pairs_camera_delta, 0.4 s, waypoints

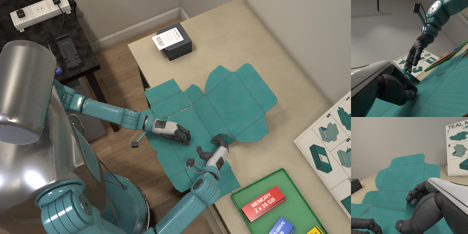R 115 98 1225, -32 -36 88, 88 -44 15, 48, tips 15 15 124, 21 79 125, 4 78 125. L 39 92 1297, 71 52 47, -67 28 69, 0, tips 14 -45 123, 22 -52 126, 4 -50 126. Base. Camera 1209, -6 -46 -89

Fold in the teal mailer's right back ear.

R: position x=-2 y=+11 z=-48 rotation rx=-4.2 ry=+7.0 rz=-7.8 grip=+1 thumb thumb_x=+0 thumb_y=+0 thumb_z=+0 index index_x=+0 index_y=+0 index_z=+0 middle middle_x=+0 middle_y=+0 middle_z=+0 | L: position x=+0 y=+2 z=+5 rotation rx=+0.2 ry=-0.5 rz=+0.2 thumb thumb_x=+1 thumb_y=-1 thumb_z=+0 index index_x=-1 index_y=+8 index_z=-3 middle middle_x=+1 middle_y=+3 middle_z=-2 | base forward=+0 left=+0 turn_left=+0.0
